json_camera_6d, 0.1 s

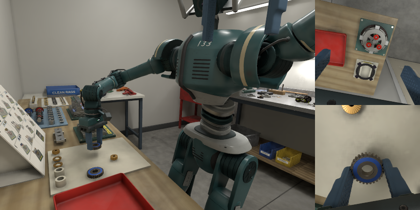R -254 159 751, -3 97 22, -39 20 -90, 46. L 128 -122 305, -3 97 23, 51 21 -83, 110. Base. Camera 379, 3 -97 -23
{"right": {"position": [-0.254, 0.159, 0.751], "rotation": [0.922, 0.115, -0.370, -0.387, 0.196, -0.901], "gripper": 0.046}, "left": {"position": [0.128, -0.122, 0.305], "rotation": [0.859, -0.089, 0.505, 0.512, 0.210, -0.833], "gripper": 0.110}, "base": [0.000, 0.000, 0.000]}

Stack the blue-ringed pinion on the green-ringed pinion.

{"right": {"position": [-0.262, 0.114, 0.768], "rotation": [0.922, 0.114, -0.370, -0.386, 0.196, -0.901], "gripper": 0.036}, "left": {"position": [0.128, -0.122, 0.305], "rotation": [0.859, -0.089, 0.505, 0.512, 0.210, -0.833], "gripper": 0.110}, "base": [0.000, 0.000, 0.000]}
